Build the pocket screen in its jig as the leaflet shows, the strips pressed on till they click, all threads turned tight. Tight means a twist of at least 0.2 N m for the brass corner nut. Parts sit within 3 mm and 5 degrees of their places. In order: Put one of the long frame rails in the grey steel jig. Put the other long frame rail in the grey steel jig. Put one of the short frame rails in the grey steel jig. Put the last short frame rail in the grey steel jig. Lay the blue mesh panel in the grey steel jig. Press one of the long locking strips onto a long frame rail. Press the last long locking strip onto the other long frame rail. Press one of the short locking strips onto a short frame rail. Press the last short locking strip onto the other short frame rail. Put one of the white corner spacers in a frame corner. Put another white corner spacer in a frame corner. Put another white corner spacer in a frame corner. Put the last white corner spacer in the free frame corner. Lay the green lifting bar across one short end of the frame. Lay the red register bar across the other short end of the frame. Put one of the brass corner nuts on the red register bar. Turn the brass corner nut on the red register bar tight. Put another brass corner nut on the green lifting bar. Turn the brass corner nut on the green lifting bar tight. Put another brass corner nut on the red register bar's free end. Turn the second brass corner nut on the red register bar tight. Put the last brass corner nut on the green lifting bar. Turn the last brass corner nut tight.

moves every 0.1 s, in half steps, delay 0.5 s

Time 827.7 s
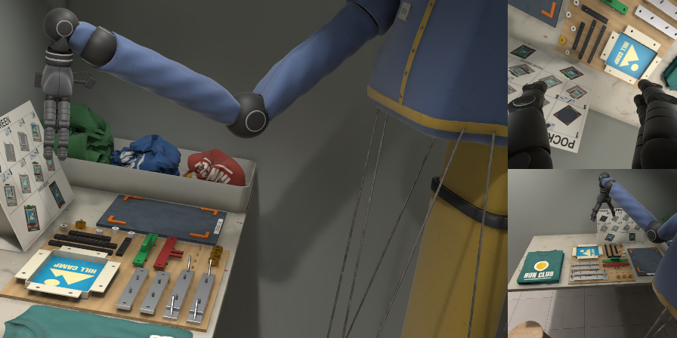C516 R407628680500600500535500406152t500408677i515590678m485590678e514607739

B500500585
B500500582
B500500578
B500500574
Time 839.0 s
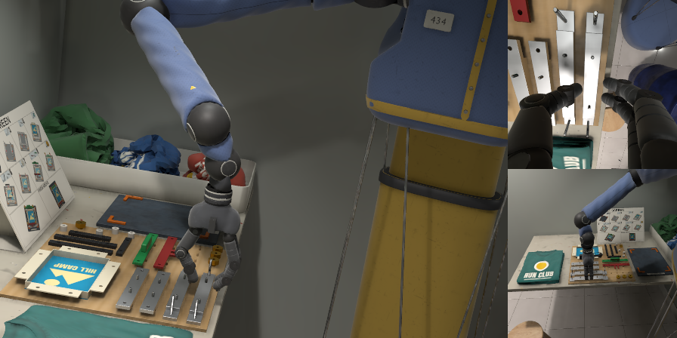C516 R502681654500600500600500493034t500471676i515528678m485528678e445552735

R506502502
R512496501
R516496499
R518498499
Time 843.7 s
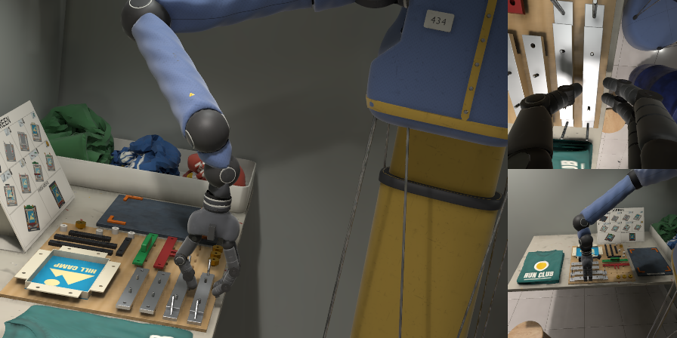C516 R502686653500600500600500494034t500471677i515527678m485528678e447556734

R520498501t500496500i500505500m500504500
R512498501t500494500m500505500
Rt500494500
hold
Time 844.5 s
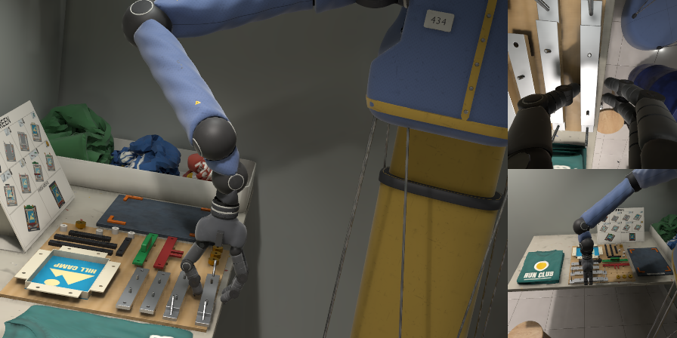C516 R507687653500600500600500494043t500466677i515532678m485532678e448558732

Rt500501500
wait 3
R494504506500498500500e496492506
R489510511500496500500t500504500i500496500m500496500
R491506509500496500500t500512500i500489500m500489500
R498500504t500508498i500495499m500495499
Rt500502500i500498500m500498500
Rt500501500m500496500
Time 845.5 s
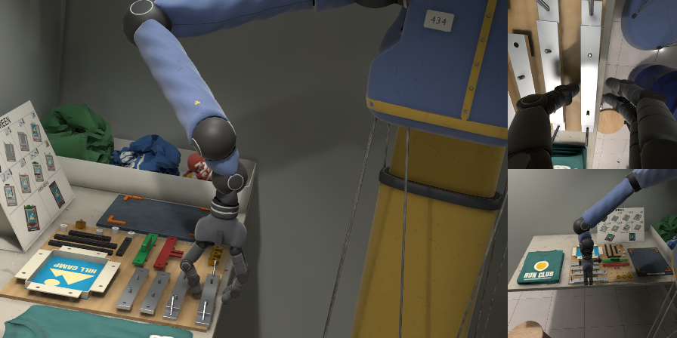C516 R506688653500600500600500494044t500466677i515532678m485533678e448558732

Rt500498501m500497501
Rm500496500
Rt500506498i500496499m500496499
Rt500518493i500487496m500488495
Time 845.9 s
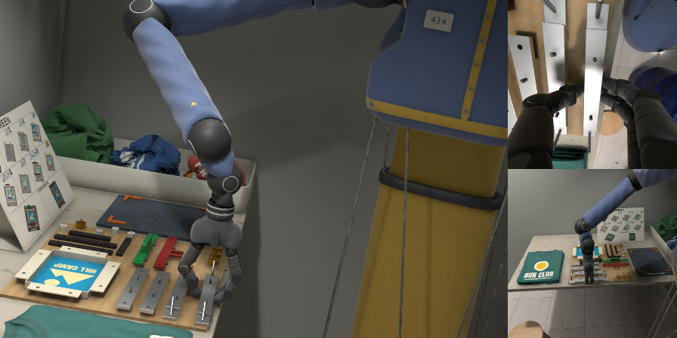C516 R504689654500600500600500496030t500473676i515526678m485526677e447557734

Rt500529488i500479493m500480492
Rt500528487i500479492m500477491
Rt500527488
Rt500525489i500480493
Rm500478492
Rt500524490m500479492
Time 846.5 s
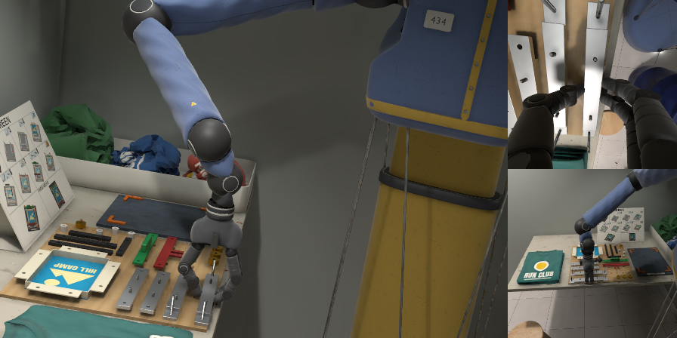C516 R504689654500600500600500496024t500477675i515524677m485523678e447557734

R502494502t500523490i500481493
R502476502
R500454506500498498500
R496440526500492496500
R488438555500484498500
R480450586500474498500
R475466608500466498500
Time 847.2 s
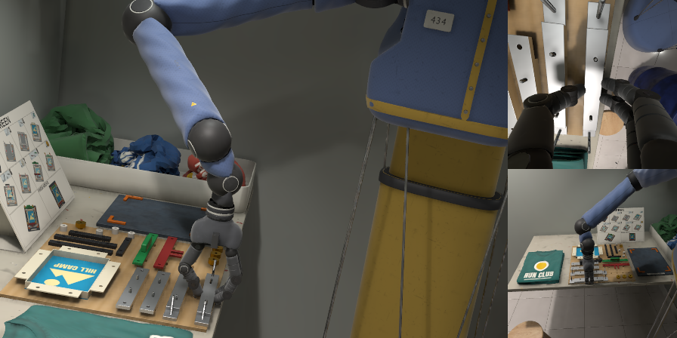C516 R504688654500600500600500496024t500477675i515524677m485523677e447556734

R472480620500462500500
R470488622500462500500
R470494624502462500500
R470496622502462500500
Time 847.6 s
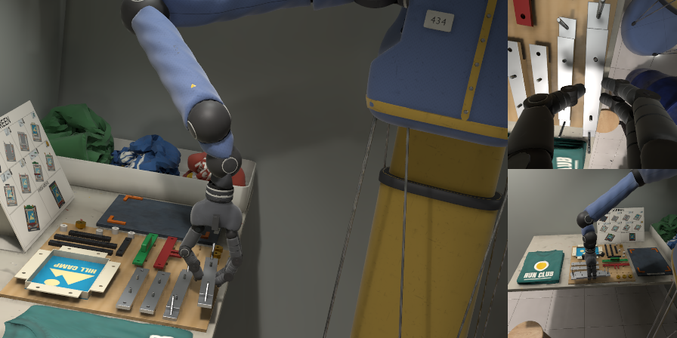C516 R502677661501600499600499504024t500477675i515524677m485523677e444547746

R472498624500460500500
R470498624500460500500
R470496624500462500500
R470496624500462500500
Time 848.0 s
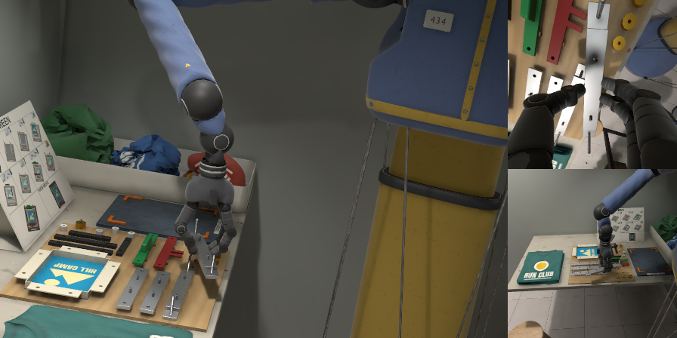C516 R496674686502600500595498531024t500477675i515524677m485523677e443535768

R470496624500462500500
R470496622500460500500e529420574
R470496622500460500500
R470496622500462500500
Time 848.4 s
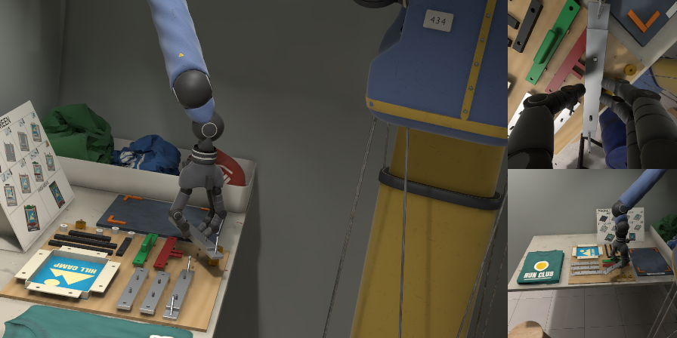C516 R490674711501600501582498557024t500477675i515524677m485523677e446520788

R470496626500462498500t500522491
R470496626500462500500
R470496624500460500500e526442536
R472498622500460500500e524452530
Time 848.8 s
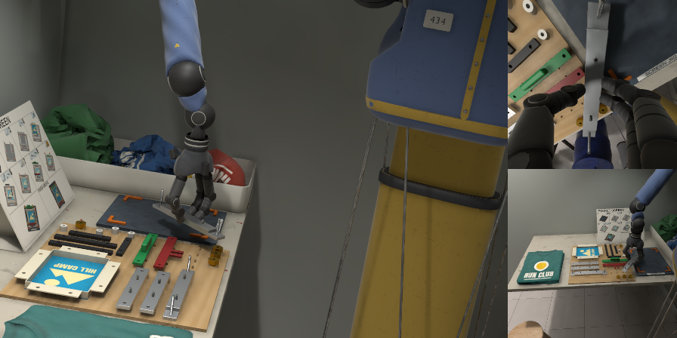C516 R483674737501600502563498577024t500477675i515524677m485523677e452504803

R472506618500462500500e517466521
R473516614500466500500e506484504
R478528592500472500500e496504494
R486538565500480500500
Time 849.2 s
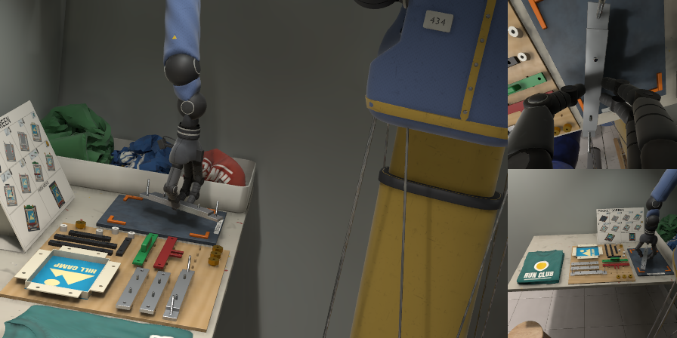C516 R476674763501600502540498592024t500477675i515523677m485523677e457490811

R494542532500488502500
R499536512
R502520500
R502504500500500500500
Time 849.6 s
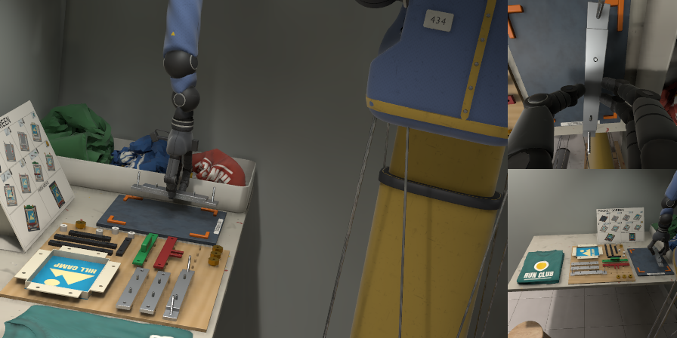C516 R470677787501600502515498599024t500477675i515523677m485523677e459485813

R502496500
hold
R502496500
hold
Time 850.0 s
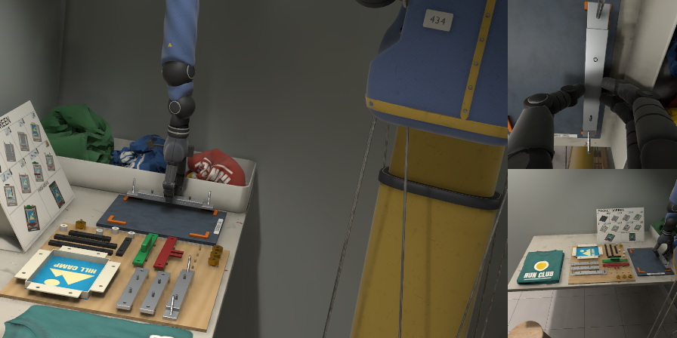C516 R468686793500600502507498600024t500477675i515523677m485523677e457491810

hold
hold
hold
R501496492500500504500
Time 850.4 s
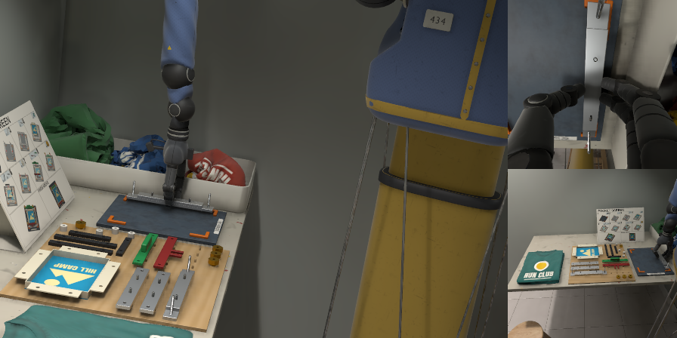C516 R468686793500600502507498600024t500477675i515523677m485523677e457491810

R503494486500500506500
R505496488500500506500
R506498496
R508500499500500502500
R508500499
R506502500500500498500
R502502502
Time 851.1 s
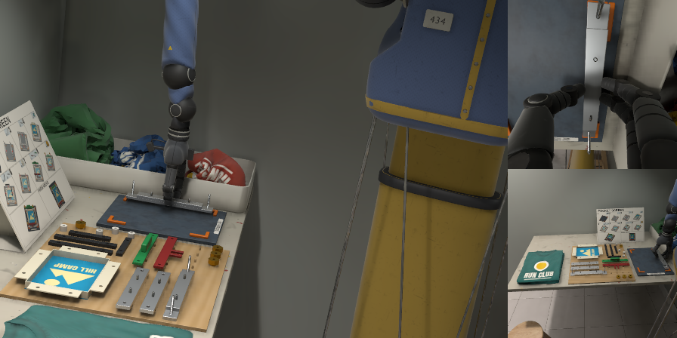C516 R468686791498600502507498600024t500477675i515523677m485523677e457492810

R500504504500500496500
R500502504
R500500504
R500498504
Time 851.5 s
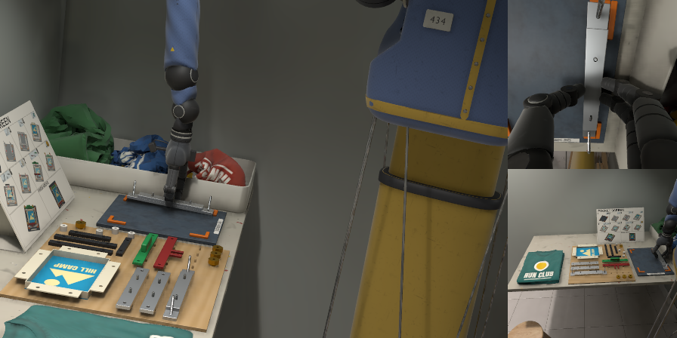C516 R469686791496600502507498600024t500477675i515523677m485523677e456493810

hold
Rt500522492m500481493
hold
Ri500482494
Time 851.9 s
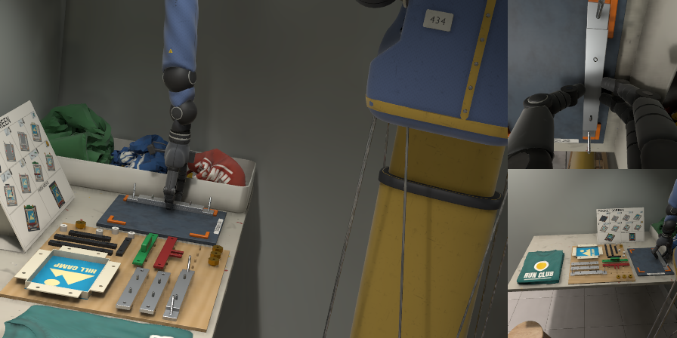C516 R469688792499600502507498600024t500477675i515523677m485523677e456493809

R502498502t500517494i500487495m500486495
Rt500506498i500496499m500495499
R502498500502500500500t500499500i500501500m500501500
R502498498508500499500t500498500i500502500m500502500
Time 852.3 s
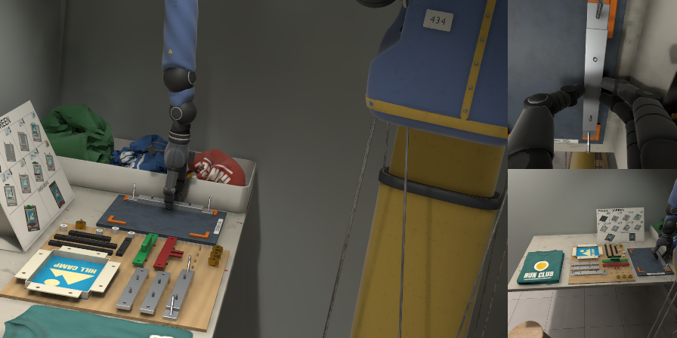C516 R469688792499600502507498600024t500476676i515523677m485523677e456493809

R502494496514500499500t500497500i500504500m500504500
R502476496512502499500i500503500
R503456490504504500500
R506442470496510500500t500499500
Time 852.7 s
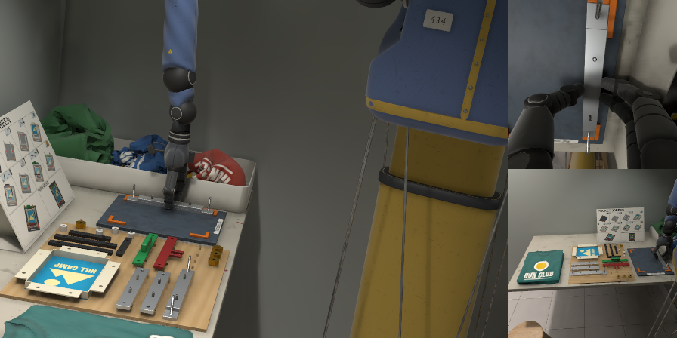C516 R469688792499600502507498600026t500475676i515523677m485523678e456493809

R512444441490520501500e520466525
R516456409488530501500e513488519
R519472387488538501500
R522486372492540501500
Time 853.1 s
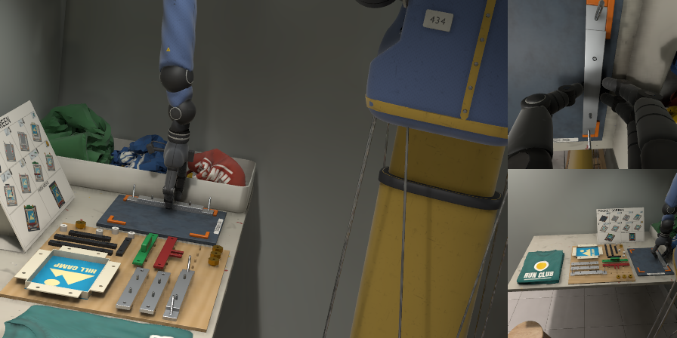C516 R469683791500600508508492599032t500472676i515527677m485527678e457491810

R521494368498542500500
R519498366500542500500
R521500368500542500500
R524498370500542500500
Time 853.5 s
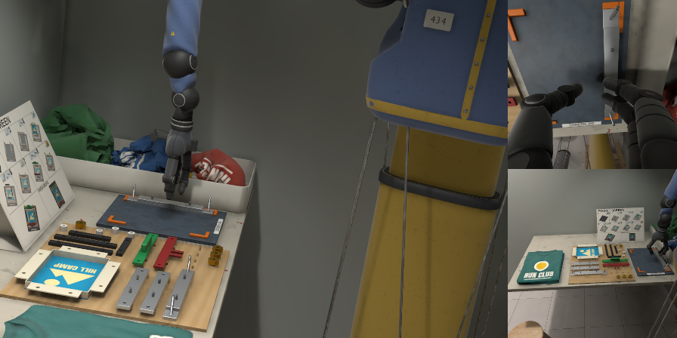C516 R472674774499600501528499596033t500472676i515527677m485527678e459486814

R524496372500544500500
R522496370500544500500
R522498370500542500500
R522498370500542500500
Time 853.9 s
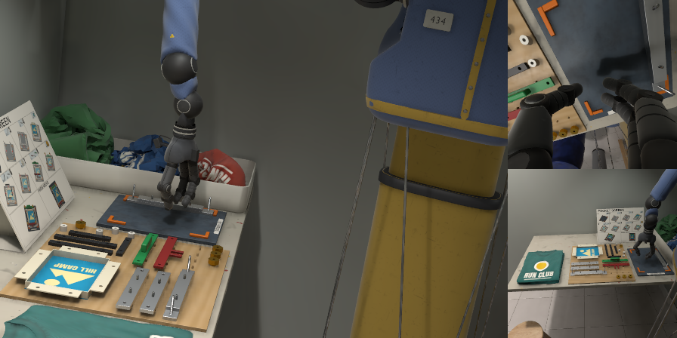C516 R475674747500600500555500583033t500471676i515527677m485527678e454498807

R522498372500542500500
R522498370500542500500e480572405
R522498372500542500500
R523496366500544502500
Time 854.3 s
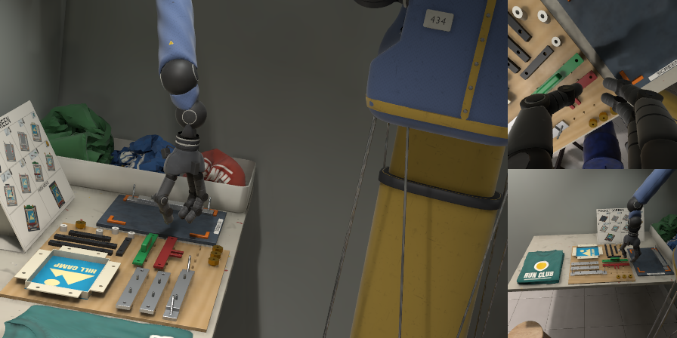C516 R480674720500600500578500562033t500472676i515527677m485527678e448513794

R524498370502544502500
R522498374500542502500
R520502380500540500500
R519512397500534500500
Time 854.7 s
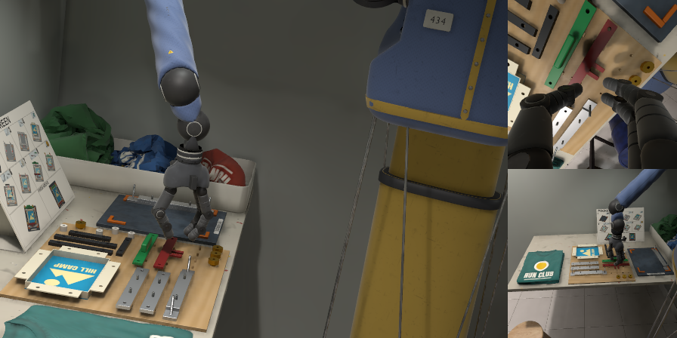C516 R483674693500600499593500536033t500471676i515527677m485527678e444528776

R517522421500526502500e507540423
R511528451500516502500e507528449
R506528476498508502500e506522476
R504520496e504512494
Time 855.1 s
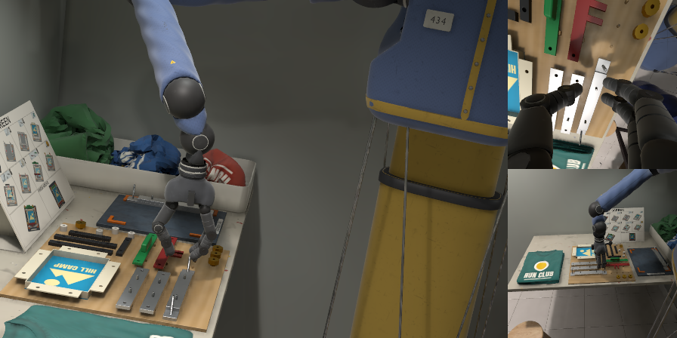C516 R487674667500600500600500506033t500472676i515527677m485527678e443541753

hold
R500496502500500500500
hold
hold
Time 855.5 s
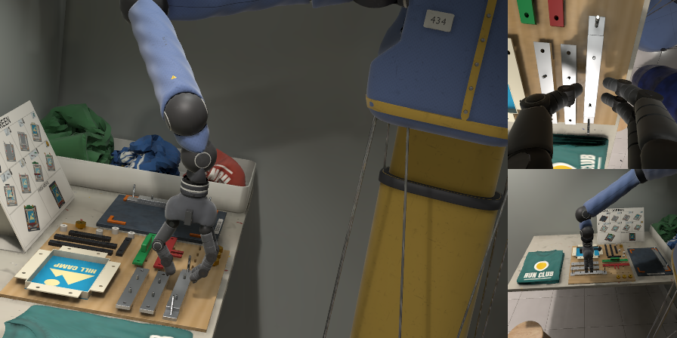C516 R489680655500600500600500493033t500472676i515527677m485527678e444548741

R504510502
R506520502
R504524502
R504520502
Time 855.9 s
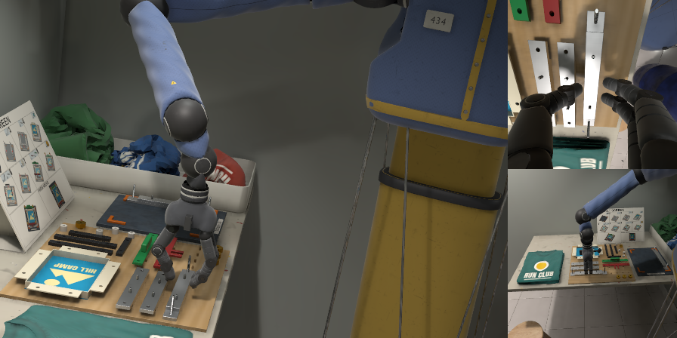C516 R489681655500600500600500492033t500472676i515527677m485527678e444549741

R506512502
R510502501
R516496499t500499500
R520498499
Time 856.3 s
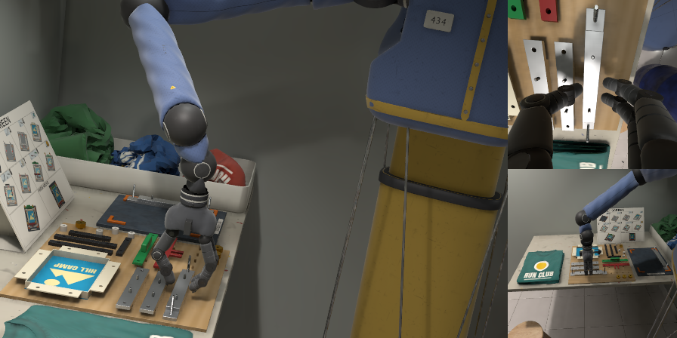C516 R490685655500600500600500493033t500472676i515527677m485527678e445550740

R522498499
R518496501t500495500i500505500m500505500
R512496501t500494500
Rt500494500m500505500
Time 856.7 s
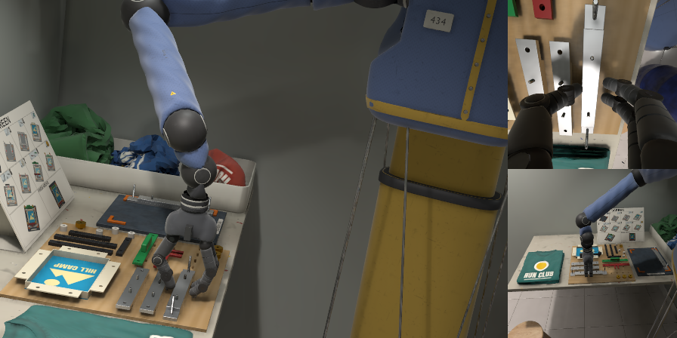C516 R491687655500600500600500493033t500471676i515527677m485527678e445552739

Rt500498500
Rt500501500
hold
hold
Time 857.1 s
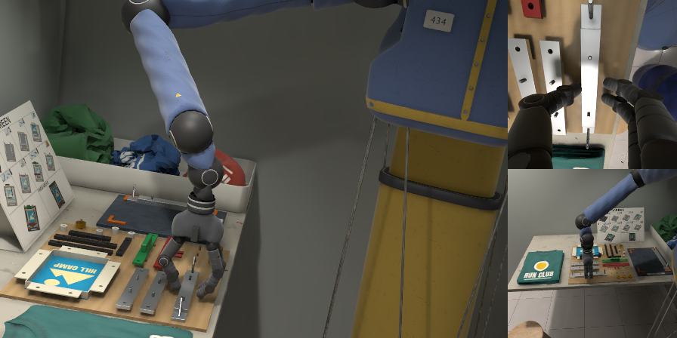C516 R494687655500600500600500493041t500467676i515530677m485530678e446553738

R494504500500496500500
R488512503500494500500t500504500i500497500m500496500
R490510503t500511500i500489500m500488500
Rt500511500m500489500
Rt500508498i500494499m500494499
Rt500519493i500487496m500486495
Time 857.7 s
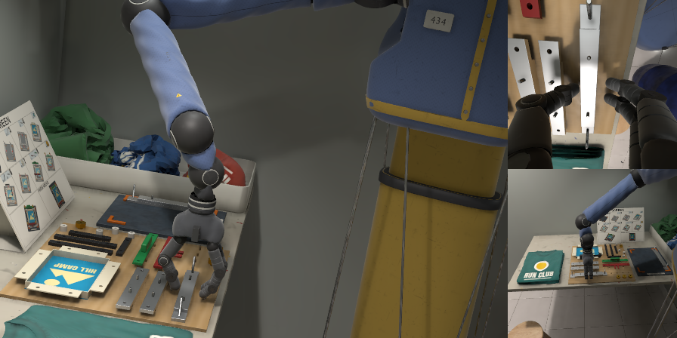C516 R494687655500600500600500493044t500466676i515532677m485533678e446553738

Rt500528487i500480492m500479491
Rt500524489i500482493m500481493
Rt500524490i500480493m500480493
hold
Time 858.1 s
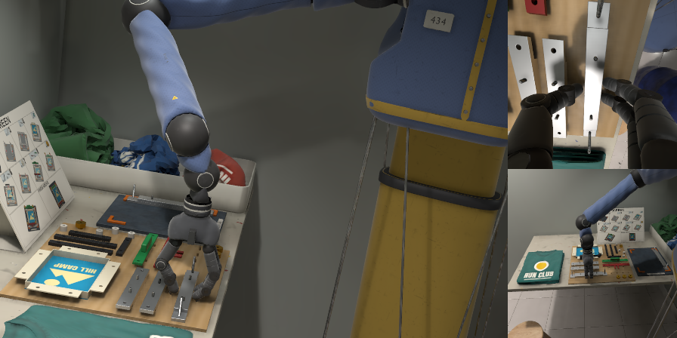C516 R492689655500600500600500495027t500474677i515524678m485524678e446553739

Rm500479493
hold
Rm500480493
hold
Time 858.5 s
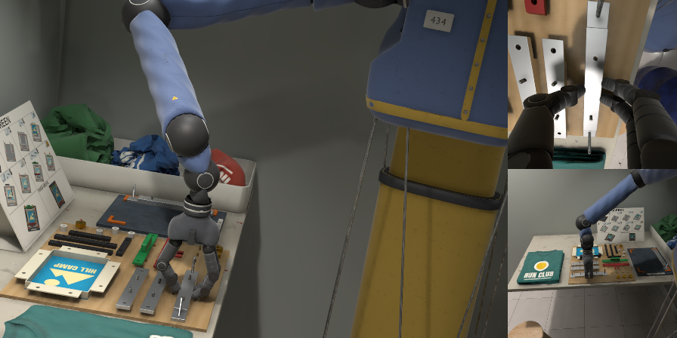C516 R492689655500600500600500495024t500477675i515524677m485524677e446553739

R502484502500498500500
R502464504
R497450520500490498500t500522491i500481494
R489448549500478496500
R479460582500464498500
R473474608500450498500m500482494
R470486622500444498500
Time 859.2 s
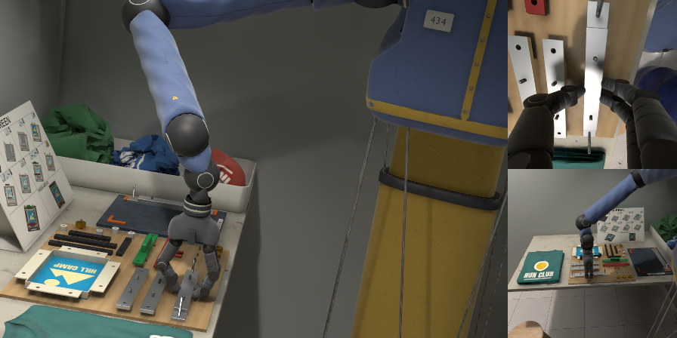C516 R492687655500600500600500496024t500477675i515523677m485523677e445552740

R466492628500440500500i500482494
R466496628500440500500t500521492i500483494
R466498628500440500500
R466496628500440500500t500520492m500483494
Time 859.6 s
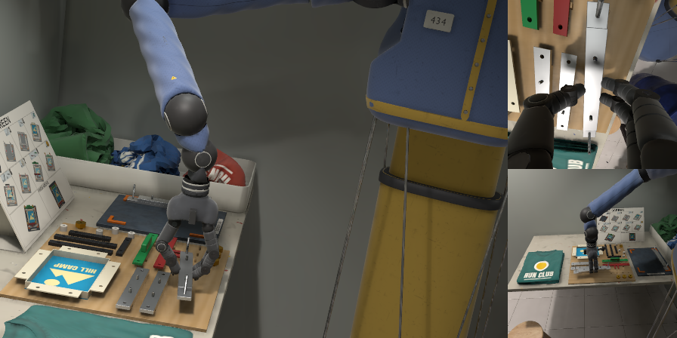C516 R489679667501600500599499515024t500477675i515523678m485523677e443542755

R468496628500440500500
R466496628500440500500
R466496628500440500500
R466496626500442500500
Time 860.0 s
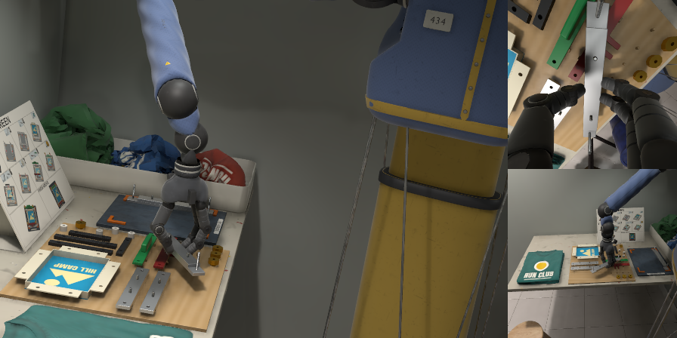C516 R481678693502600501584498555024t500477676i515523678m485523678e444529777

R470498622500444500500e524436563
R473504608500450500500
R478512588500458500500
R486522563500472500500
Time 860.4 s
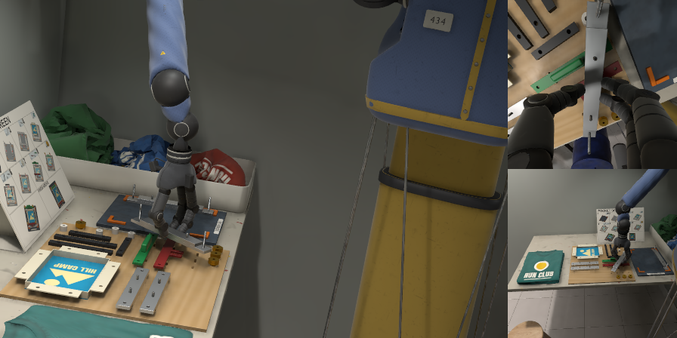C516 R474678720501600502553498585024t500477676i515523678m485523678e448514794

R494528530500486500500
R499524512
R500512500
hold
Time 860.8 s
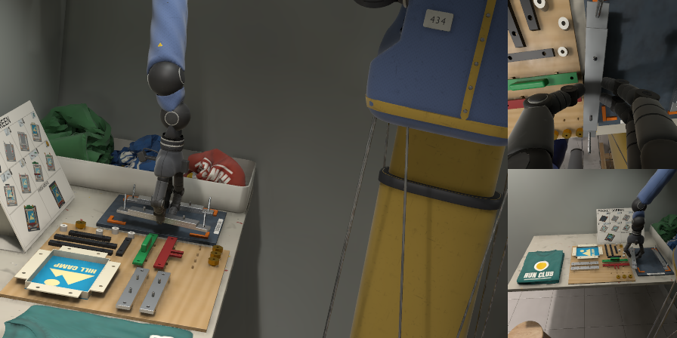C516 R468679743500600502517498599024t500477676i515523678m485523678e452503804

hold
Rt500519493i500484494m500484495
hold
R502496502
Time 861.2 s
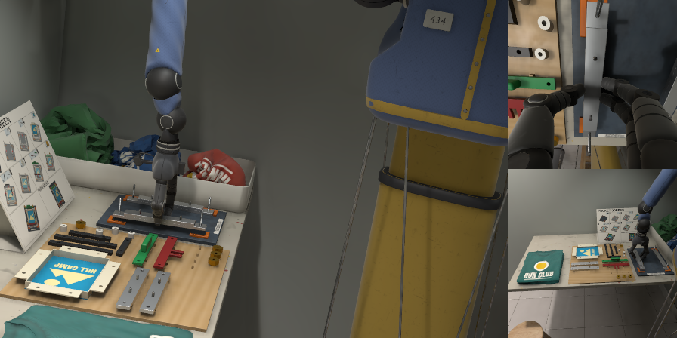C516 R466685749500600502508498600024t500477676i515523678m485523678e452504803

R500498502500500504500
R498498504500500506500
R500500502500500506500
R504500502t500519493m500485495
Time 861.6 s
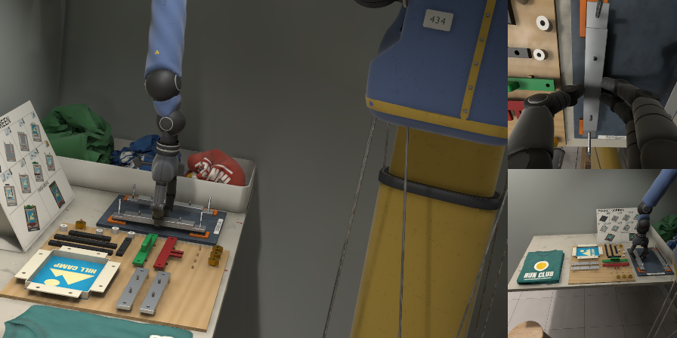C516 R466685749500600502508498600024t500477676i515523678m485523678e452505803

R508500499
R508498501t500518493
R504500502
R502502500500500498500
